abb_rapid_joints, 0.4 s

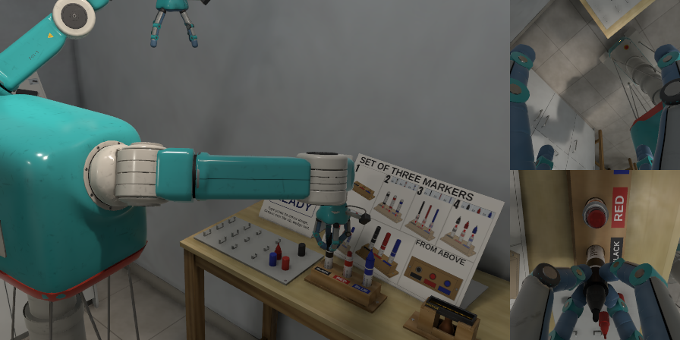R joints 68 67 -79 76 93 -73 -105, 516 -435 108, 0 -1 -100, -62 78 -1, 14, tips 0 -13 122, 14 0 122, 0 14 123, -13 0 122. L joints 139 13 -136 18 -12 116 -61, 477 50 578, 0 0 -100, 0 -100 0, 126, tips 0 73 123, 73 0 123, 0 -73 123, -73 0 123. Torso joints 493. Base. Camera -488 -851 751, 77 51 -38, 56 -83 3
T_ROB_R: MoveAbsJ [67.5,66.9,-79.2,76.5,92.8,-72.7,-105.4], vmax, fine, tool0;
T_ROB_R: g_MoveTo 13.8;
T_ROB_R: Set_thumb [0.0,-13.4,122.4];
T_ROB_R: Set_index [14.4,0.0,121.9];
T_ROB_R: Set_middle [0.0,13.7,122.5];
T_ROB_R: Set_ring [-12.9,0.0,122.0];
T_ROB_L: MoveAbsJ [139.0,12.7,-136.1,17.5,-12.1,116.4,-60.9], vmax, fine, tool0;
T_ROB_L: g_MoveTo 126.1;
T_ROB_L: Set_thumb [0.0,72.7,123.1];
T_ROB_L: Set_index [72.8,0.0,123.1];
T_ROB_L: Set_middle [0.0,-72.8,123.1];
T_ROB_L: Set_ring [-72.8,0.0,123.1];
Set_torso [492.9];
Set_base [0.0,0.0,0.0];

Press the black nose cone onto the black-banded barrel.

T_ROB_R: MoveAbsJ [68.4,67.3,-79.6,76.8,93.3,-73.0,-105.3], vmax, fine, tool0;
T_ROB_R: g_MoveTo 0.0;
T_ROB_R: Set_thumb [0.0,7.4,108.7];
T_ROB_R: Set_index [-13.4,0.0,103.0];
T_ROB_R: Set_middle [-1.0,-16.2,100.6];
T_ROB_R: Set_ring [15.1,0.0,102.1];
T_ROB_L: MoveAbsJ [139.1,12.9,-136.1,17.8,-12.1,116.3,-60.8], vmax, fine, tool0;
Set_base [-0.2,0.0,0.0];
